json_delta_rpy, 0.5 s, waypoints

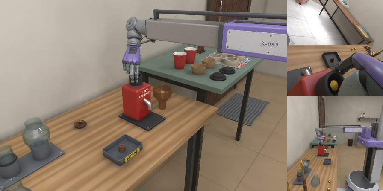R 762 -103 208, 1 0 -100, -38 92 0, 57, tips 15 11 122, 24 82 123, 6 83 123, -8 31 78, -18 33 70. Base. Camera 241 734 620, 45 -77 -46, -87 -49 -3

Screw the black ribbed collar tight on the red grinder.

{"arm": {"position": {"x": 0.5, "y": 0.5, "z": 0.5}, "rotation": {"roll": 0.3, "pitch": 0.5, "yaw": 8.3}, "grip": 0.41, "thumb": {"thumb_x": 0.6, "thumb_y": 18.2, "thumb_z": -2.7}, "index": {"index_x": -0.8, "index_y": -9.6, "index_z": 0.0}, "middle": {"middle_x": 0.0, "middle_y": -10.2, "middle_z": -1.9}, "ring": {"ring_x": 0.0, "ring_y": -1.0, "ring_z": -4.0}, "little": {"little_x": 2.0, "little_y": -1.0, "little_z": -4.0}}, "base": {"forward": 0.9, "left": -0.3, "turn_left": 0.0}}
